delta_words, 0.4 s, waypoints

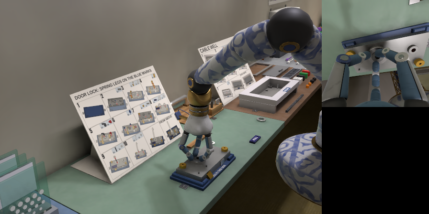R 106 551 979, -1 100 -1, 98 1 21, 20, tips 0 -21 144, 17 -3 142, -12 9 142. Base. Camera 1426, -1 36 93, 100 2 0

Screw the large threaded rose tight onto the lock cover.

R right 4 away 4 tipaway 1 cw 1 tipright 1 open 25t500494503i509522507m484506507 B500500500
